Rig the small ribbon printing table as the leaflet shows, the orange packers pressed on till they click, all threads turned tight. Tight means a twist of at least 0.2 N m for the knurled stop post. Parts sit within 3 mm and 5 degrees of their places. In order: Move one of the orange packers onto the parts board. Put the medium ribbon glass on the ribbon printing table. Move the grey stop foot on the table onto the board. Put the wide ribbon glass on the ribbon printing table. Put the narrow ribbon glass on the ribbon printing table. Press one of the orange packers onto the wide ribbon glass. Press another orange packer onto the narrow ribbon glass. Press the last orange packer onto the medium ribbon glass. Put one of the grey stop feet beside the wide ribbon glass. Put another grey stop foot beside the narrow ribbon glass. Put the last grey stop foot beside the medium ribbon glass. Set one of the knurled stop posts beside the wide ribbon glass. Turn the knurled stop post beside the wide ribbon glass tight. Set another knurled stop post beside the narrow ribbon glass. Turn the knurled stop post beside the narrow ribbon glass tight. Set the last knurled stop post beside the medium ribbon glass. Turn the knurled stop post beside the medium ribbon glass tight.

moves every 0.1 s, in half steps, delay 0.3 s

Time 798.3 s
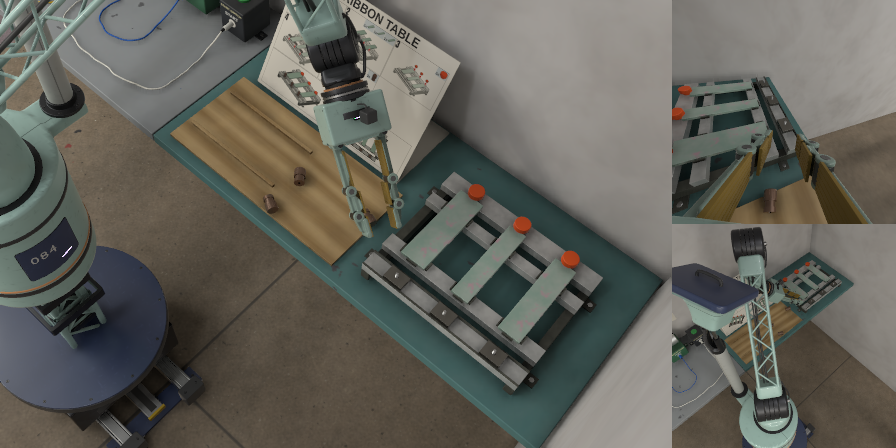C559 R531807445528564428406502465046e460646492

R418502596507528507500
R423506593506524505500
R429510586506520505500
R438518574506518505500
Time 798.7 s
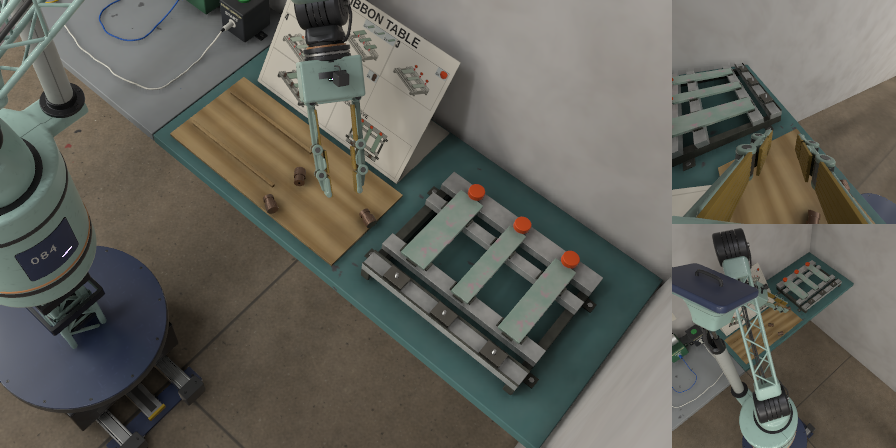C559 R513807466513568427401501484046e453645506

R461534548506514505500
R482544522504510504500
R493534505
hold
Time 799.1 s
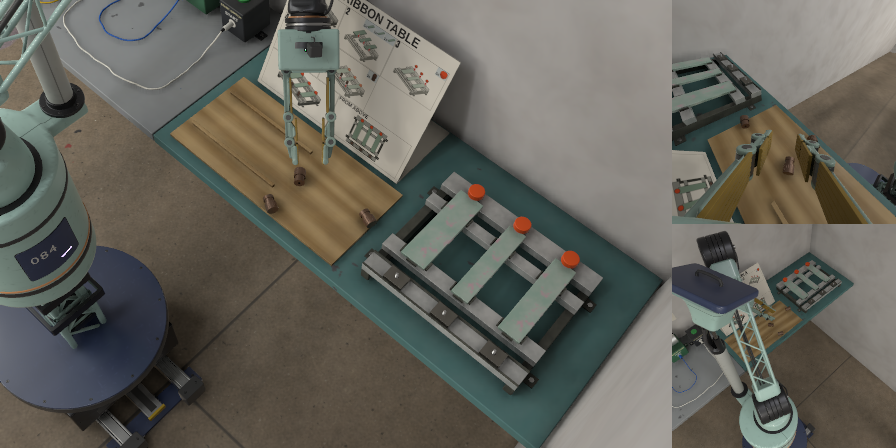C559 R498809484503570428400501497047e448645518

hold
hold
R498518500502504500500
R494534499502506500500
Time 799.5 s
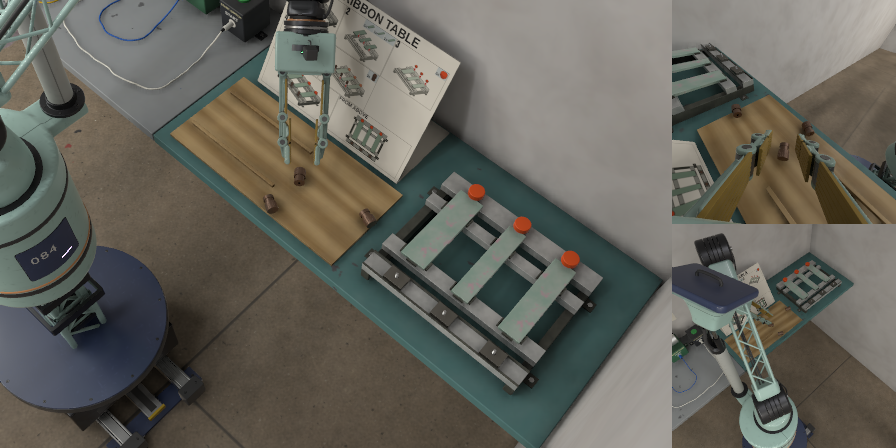C559 R496815487499570429400500501046e451650521

R496544500502506500500
R496540500
R498538500
R500532502
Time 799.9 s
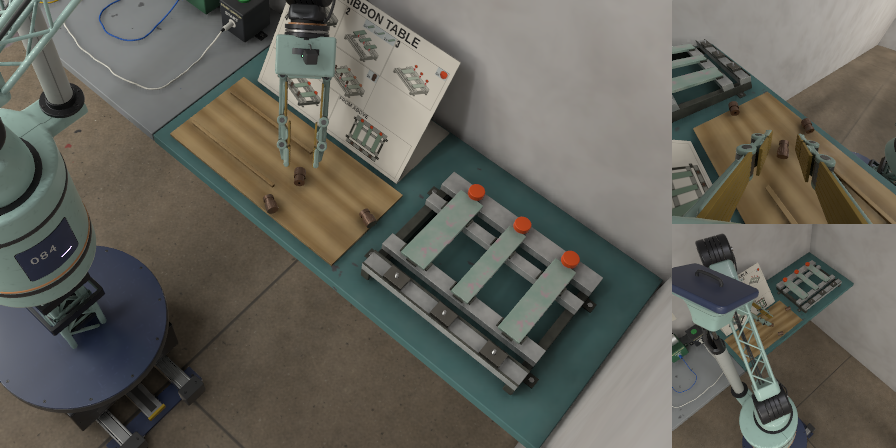C559 R495819487497571430400499504046e453652521

R502518502
R500506500
hold
hold
